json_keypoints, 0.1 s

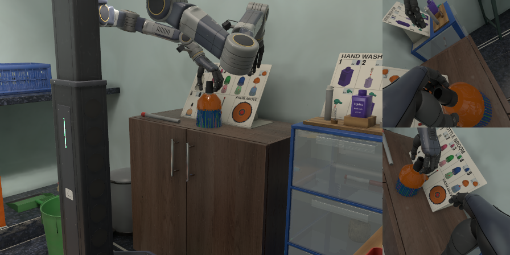R 431 -276 246, 0 0 -100, 77 63 0, 96, tips 15 -22 118, 21 115 118, 4 116 120, -12 116 116, -28 110 98. L 481 -34 168, 1 1 -100, -21 98 0, 54, tips 15 -12 124, 21 -81 126, 4 -81 125, -13 -82 121, -27 -84 109. Base. Camera -756 -1115 344, 71 68 -21, 69 -72 0
{"right": {"points": [431.0, -276.1, 365.6, 385.9, -312.8, 245.7, 475.6, -239.3, 245.5], "thumb": [14.6, -21.6, 117.8], "index": [21.3, 115.2, 118.4], "middle": [4.2, 116.0, 119.6], "ring": [-12.3, 116.2, 116.1], "little": [-27.6, 110.3, 98.0]}, "left": {"points": [480.2, -35.0, 288.0, 473.1, 1.7, 168.1, 488.8, -70.3, 167.8], "thumb": [14.5, -12.5, 124.0], "index": [20.7, -81.2, 125.6], "middle": [3.8, -81.1, 125.3], "ring": [-12.6, -81.8, 121.2], "little": [-27.1, -83.7, 108.9]}, "base": [0.0, 0.0, 0.000]}

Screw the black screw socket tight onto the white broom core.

{"right": {"points": [431.3, -276.3, 365.3, 386.2, -313.1, 245.4, 475.9, -239.6, 245.2], "thumb": [14.6, -21.7, 117.8], "middle": [4.2, 116.0, 119.5], "ring": [-12.2, 116.2, 116.0], "little": [-28.4, 113.1, 95.6]}, "left": {"points": [480.8, -35.6, 288.0, 464.9, -1.9, 168.1, 496.9, -68.3, 167.9], "thumb": [14.8, -11.8, 123.9], "index": [20.8, -81.3, 124.7], "middle": [4.3, -81.7, 125.3], "ring": [-12.6, -81.8, 121.1], "little": [-27.1, -83.9, 108.9]}, "base": [0.1, 0.0, 0.000]}
